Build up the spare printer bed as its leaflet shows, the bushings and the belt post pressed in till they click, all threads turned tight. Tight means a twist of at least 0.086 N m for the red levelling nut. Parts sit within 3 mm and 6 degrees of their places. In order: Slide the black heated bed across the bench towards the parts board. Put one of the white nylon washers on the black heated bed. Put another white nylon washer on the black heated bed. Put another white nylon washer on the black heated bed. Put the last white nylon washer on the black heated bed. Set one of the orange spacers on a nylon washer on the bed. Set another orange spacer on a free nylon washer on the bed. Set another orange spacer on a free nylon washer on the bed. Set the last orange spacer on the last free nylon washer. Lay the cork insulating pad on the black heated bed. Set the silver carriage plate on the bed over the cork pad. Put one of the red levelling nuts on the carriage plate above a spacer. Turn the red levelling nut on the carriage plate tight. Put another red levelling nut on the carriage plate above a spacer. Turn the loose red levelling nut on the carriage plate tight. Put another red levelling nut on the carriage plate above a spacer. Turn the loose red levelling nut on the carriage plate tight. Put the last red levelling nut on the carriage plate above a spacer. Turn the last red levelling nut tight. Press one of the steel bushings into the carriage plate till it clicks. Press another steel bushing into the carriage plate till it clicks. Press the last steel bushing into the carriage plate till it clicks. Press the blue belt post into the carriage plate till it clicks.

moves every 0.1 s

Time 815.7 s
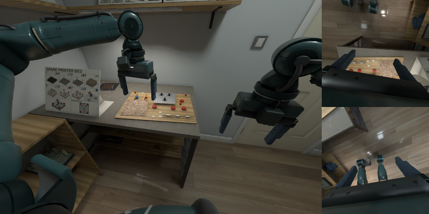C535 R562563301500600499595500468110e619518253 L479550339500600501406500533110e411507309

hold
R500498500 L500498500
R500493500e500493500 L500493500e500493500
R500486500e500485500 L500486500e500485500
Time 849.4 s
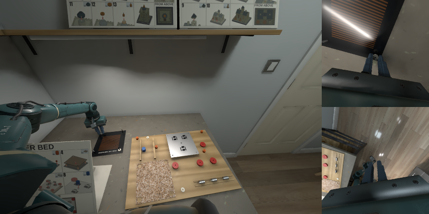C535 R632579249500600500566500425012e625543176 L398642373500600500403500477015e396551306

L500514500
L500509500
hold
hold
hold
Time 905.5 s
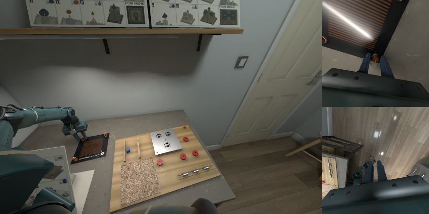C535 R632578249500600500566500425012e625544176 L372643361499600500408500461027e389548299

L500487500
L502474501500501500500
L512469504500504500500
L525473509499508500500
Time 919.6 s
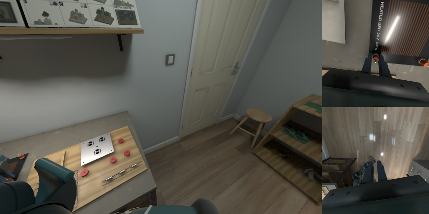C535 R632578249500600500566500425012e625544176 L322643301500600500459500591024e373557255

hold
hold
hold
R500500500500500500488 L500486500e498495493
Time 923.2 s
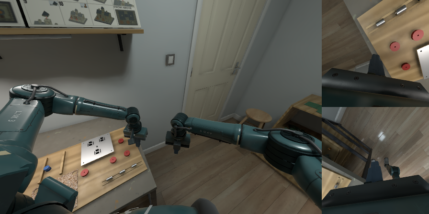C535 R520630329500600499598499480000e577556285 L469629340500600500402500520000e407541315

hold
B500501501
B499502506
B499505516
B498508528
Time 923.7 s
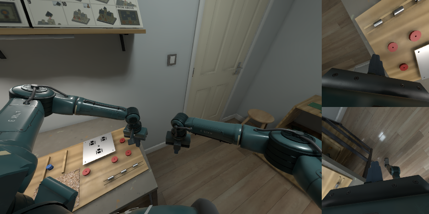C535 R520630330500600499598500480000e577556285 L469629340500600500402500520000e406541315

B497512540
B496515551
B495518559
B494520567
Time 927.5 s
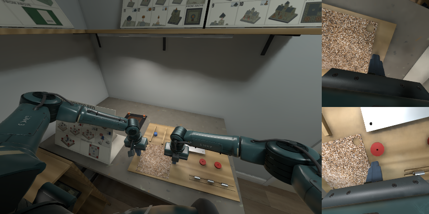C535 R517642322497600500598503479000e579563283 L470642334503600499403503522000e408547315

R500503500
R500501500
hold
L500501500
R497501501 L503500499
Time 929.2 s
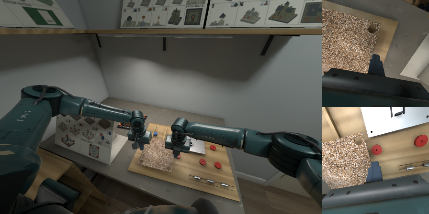C535 R520631326499600500597501476000e580557284 L476630338501600499403501523000e410542317

R524491523500503502500 L540491527500505497500
R528497525501503502500 L543498529500505497500
R528499525501504503500 L544500529500505497500e542503515
R529500525500504503500 L544500529500505497500
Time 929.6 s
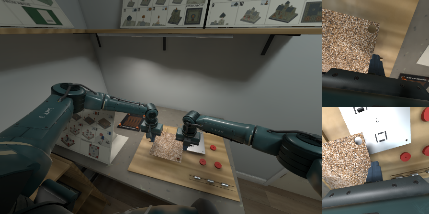C535 R534630336499600500595501470000e585556283 L491630351501600499405501530000e425543324

R528501525500504502500 L544500529500505497500
R528502525501504502500 L543501528500505497500
R526503524501503502500 L542503527500504498500
R520502520501503502500 L535502521500503498500
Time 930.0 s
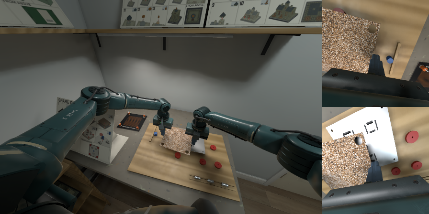C535 R548632346499600500594501465000e585557283 L505631363501600498406501535000e444547327

R512501514 L526501513500503497500
R503499508 L517500506
hold
R494499502
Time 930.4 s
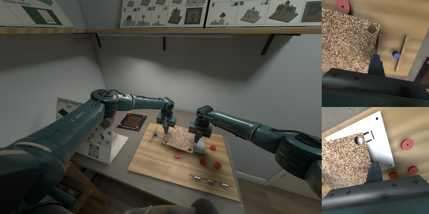C535 R551632348499600501593501464000e584557283 L509632366501600498407502537000e451550327

hold
hold
B501502501
B503506502
B506512504
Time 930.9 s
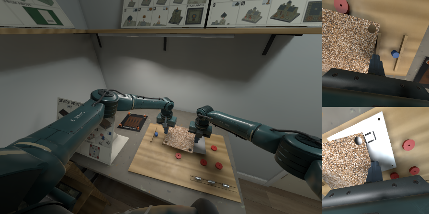C535 R551632349499600501593501464000e584557283 L509631366501600499407502537000e451550326

R492499502500500502500 B508517506
B509522508
B511525509
B513529510
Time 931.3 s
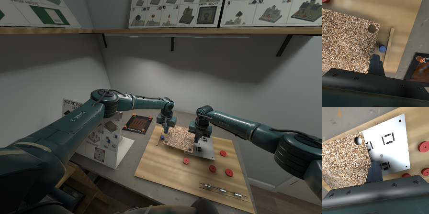C535 R551632349499600500593501463000e585557282 L509631366501600499407502537000e452550326

R493499501 B515532511
B515534512
B516536513
B517538513
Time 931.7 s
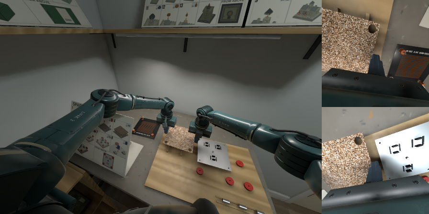C535 R551632349499600500593501463000e586557281 L509631366502600499407502537000e453550326

B517538513
B517538514
B516537514
B516536513
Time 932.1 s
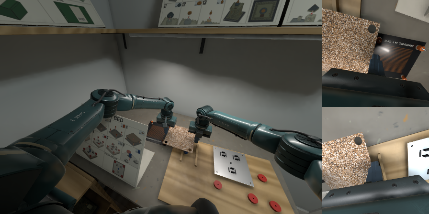C535 R551632348499600500593501463000e586557281 L509631366502600499407502537000e453550325

B515534512
B514531511
B513528509
B511524508
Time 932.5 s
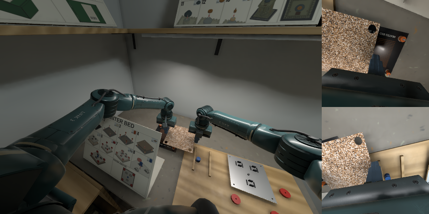C535 R551632348499600500593501463000e585557282 L509631366502600499407502537000e452550326

B509520507
B507516506
B505511504
B503506502
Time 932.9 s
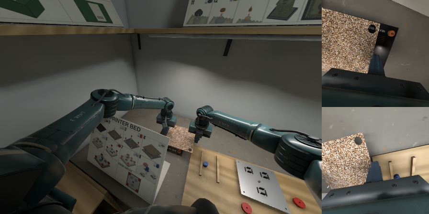C535 R551632348499600500593501463000e584557282 L509632366502600499407502537000e451550326

hold
hold
hold
hold
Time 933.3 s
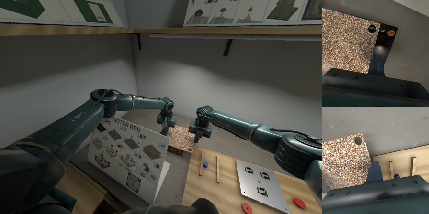C535 R551632348499600500593501463000e584557283 L509631366502600499407502537000e450550327

R484500505 L498500501
R475502508 L489501504
R469503509 L482503506
R469503509 L482503506500501498500
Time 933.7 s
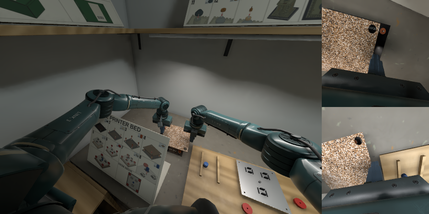C535 R544634351499600500593501463000e577558285 L502633369502600499407502537000e446550327

R474502508 L488502504
R480501506 L494501502
L500500500
hold
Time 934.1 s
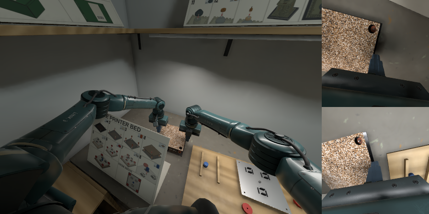C535 R539634353499600500593501463000e570559286 L497633370502600499407502537000e442551326

R493499501
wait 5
R492503501 L505504497
R491508501 L504508498
R491511501 L505510498
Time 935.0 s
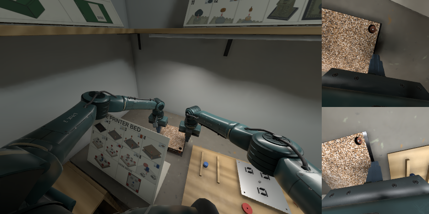C535 R539636353499600500593501463000e569560286 L497635370501600499407502537000e442552326

R493510501 L506509498
hold
L507501497
R493499501501500502500
hold
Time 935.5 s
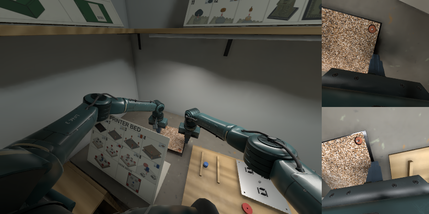C535 R539639353499600500593501463000e567562286 L496638370502600499407502537000e443554326

hold
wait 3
Le503495501
Le508488503
L507498498e510484503
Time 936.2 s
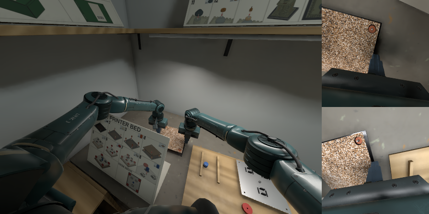C535 R539639353499600500593501463000e567562286 L496638370501600499407502537000e444551326

Le511481502
Le512483502
Le513483501
Le514485501
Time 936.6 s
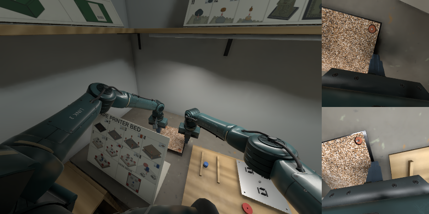C535 R538639353499600500593501463000e567562286 L496638370502600499407502537000e449544327

Le513486500
hold
hold
hold
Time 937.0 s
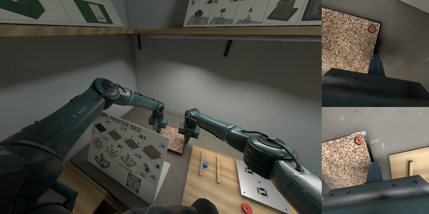C535 R539639353499600500593501463000e567562286 L497638370502600499407502537000e452541327

hold
R493502501 L506502498
R493505502 L506505498
hold
hold
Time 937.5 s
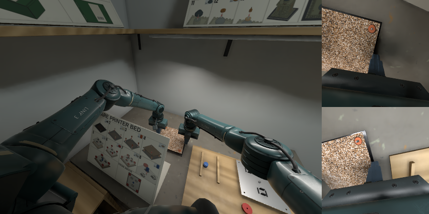C535 R538641353499600500593501463000e566563286 L496640370502600499407502537000e452542327

hold
R494500501 L507500498e498505500
L507501498e496508500
R493501502 L506502498
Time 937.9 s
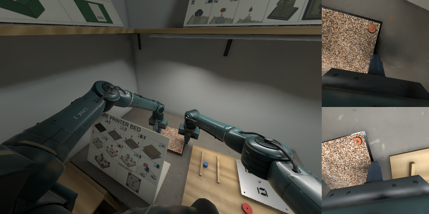C535 R539641353499600500593501463000e566563286 L497640371502600499407502537000e451544327

R492501502 L505501498
R492502501 L505502497e498504500
R492502500 L506502497e495506499
R493501499 L506502496e496507500
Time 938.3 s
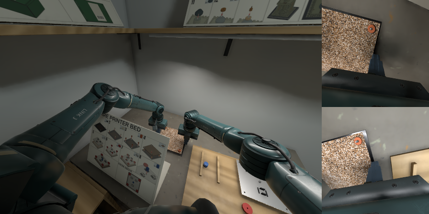C535 R538642353499600500593501463000e565564286 L496641371501600499407502537000e450545327

R494501499 L507501496e498506500
R495502500 L508502496e498506499
R496502502 L508502497e499505499
L508502498e500506499
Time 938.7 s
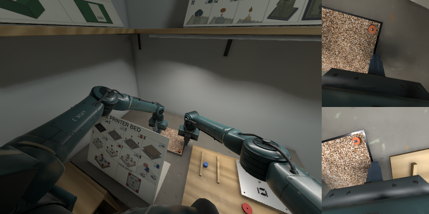C535 R539643353499600501593501463000e565564286 L497642370502600499407502537000e449548327

R494501502 L507501499e499506499
R493501502 L506501499
R492501502 L505501499
R492502502
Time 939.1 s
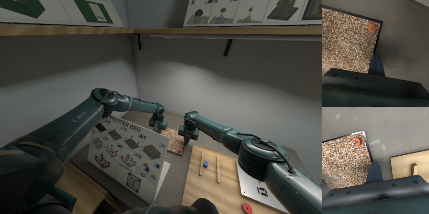C535 R539643353499600501593501463000e564565286 L497643371502600499407502537000e449549327

R492502501 L505501497
hold
R493500500 L506500496
R494500500 L507501497
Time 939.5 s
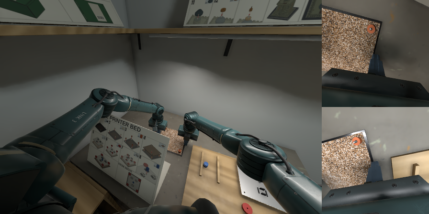C535 R538644353499600501593501463000e563565286 L496643371502600499407502537000e449549327

R495501500 L508501497
R495501501
L508501498
R494502502 L507502498
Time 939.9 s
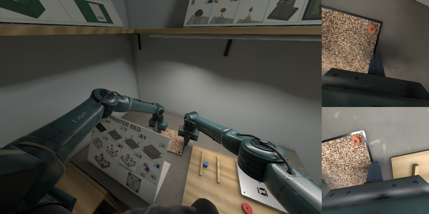C535 R539644353499600501593502463000e564565286 L497643371502600499407502537000e449550327

hold
R493503502 L506503498
hold
hold
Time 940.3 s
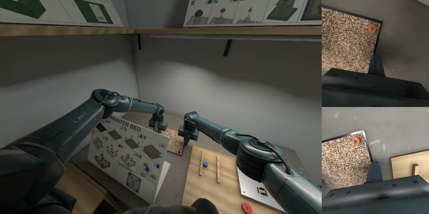C535 R538644353499600501593501463000e563565286 L497644371502600499407502537000e449550327

L506503497
R494503501
hold
hold
R496501500 L503501498
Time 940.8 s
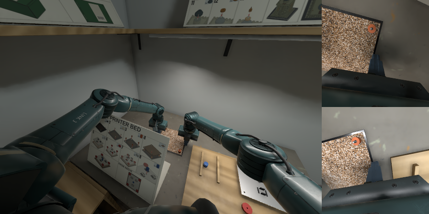C535 R539644353499600501593502463000e564565286 L497644371502600500407502537000e449550327

R499498499 L501498499
R500491499 L500491500
R501482500 L499482501
R502474499 L498474501
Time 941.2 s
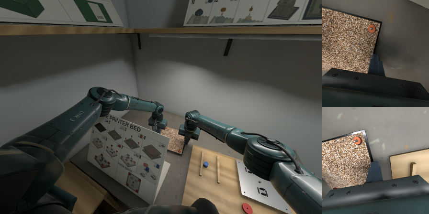C535 R538641352497600501593503463000e568563286 L496640371503600499407503537000e447548327

R503469499 L497469502
R502474499 L498473501
R501482499 L498481501
R501491500 L499491500
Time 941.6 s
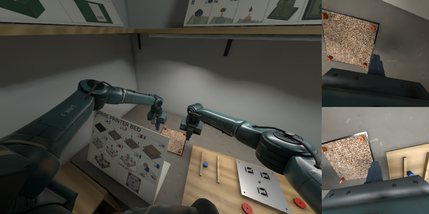C535 R539631352497600501593503463000e574557286 L495630371503600499407503537000e443541327

hold
hold
hold
hold
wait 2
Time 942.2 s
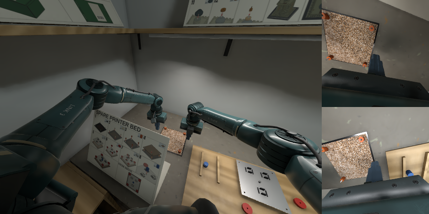C535 R540629352497600501593503463000e574557286 L495628371503600499407503537000e443541327

R509495490500501500512 L500500500500500500520
R519489479500503499500
R528485470499504498500
R531483465499505498500
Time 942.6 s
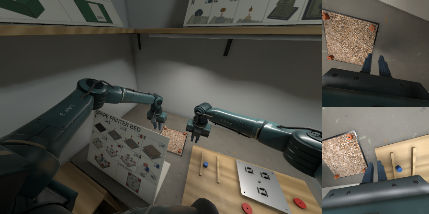C535 R548625343499600501591501459012e587554282 L495628371503600499407503537020e443541327

R534481463499505499500
R535480461499505499500
R534481461499505500500
R534481461499505500500 L501500499500501500500
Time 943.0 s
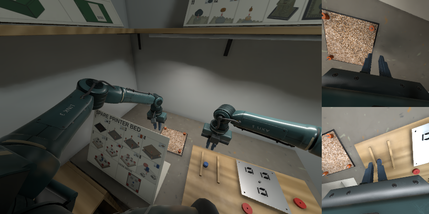C535 R562617327500600500588500453012e607548271 L495628371503600499407504537020e443541327

R534481461499505500500 L507500496500505501500e507497501
R534481461500505500500 L514499492501509501500e511496502
R534481462500506500500 L521498489501514502500e514497501
R534481462499506500500 L525498486501517502500e517498501
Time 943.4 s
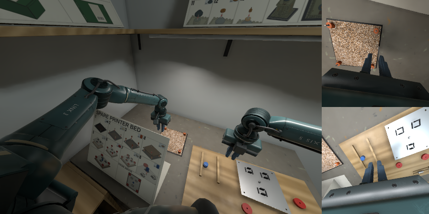C535 R577609311500600501584500446012e622543254 L502628368501600499414501551020e446540327

R534481461499505500500e514492475 L527498485501518501500e519498500
R534481461499505500500 L528498485500518501500
R535481460500505500500 L528498485500518500500
R535480461500505500500 L528498485500518500500
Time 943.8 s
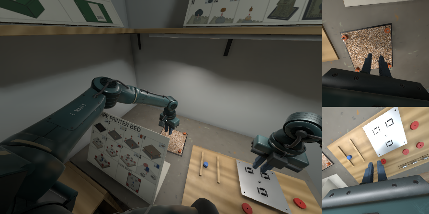C535 R591601294500600500580500440012e631539234 L514627361500600500431500572020e454540327

R534481461499505500500 L527499485500518500500
R533481462500505500500 L527499485500518500500
R533482462500505500500 L527499485500518500500e521500497
R533482461499505500500 L528499485500518500500e523501496
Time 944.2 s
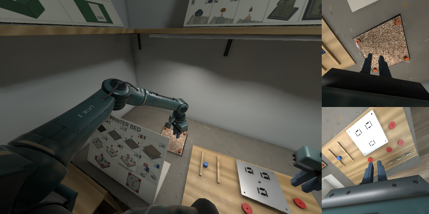C535 R604594280500600501576500435012e634538211 L524627355500600500450500586020e462541326

R534481462499505500500 L528499485500518499500e522502496
R534481462499505500500 L528500485500518499500
R533482462499505500500 L528500485500518500500
R533482462499505500500 L528501485500518500500
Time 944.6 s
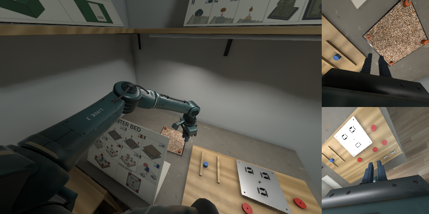C535 R620585262500600500570500429012e631540190 L537626348500600500478500597020e472542324

R531483465500505500500 L525502486500516500500
R529484468500505499500 L523502487500515500500
R521488476 L517502491500512500500
R514493485499502500500 L511502494500507500500
